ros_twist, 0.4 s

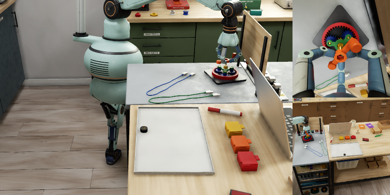R -195 -662 960, 0 0 -100, -59 -80 0, 26, tips 0 -24 132, 18 11 132, -15 9 132. Base. Camera -1756 -960 1621, 80 36 -48, 41 -91 0

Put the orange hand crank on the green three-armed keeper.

twist: {linear: {x: 0.005, y: 0.000, z: -0.005}, angular: {x: 0.00, y: 0.00, z: 0.00}}
gripper: {position: 0.011}
thumb: {thumb_x: 0.000, thumb_y: 0.000, thumb_z: 0.000}
index: {index_x: 0.000, index_y: 0.000, index_z: 0.000}
middle: {middle_x: 0.000, middle_y: 0.000, middle_z: 0.000}
cmd_vel: {linear: {x: 0.000, y: 0.000}, angular: {z: 0.000}}
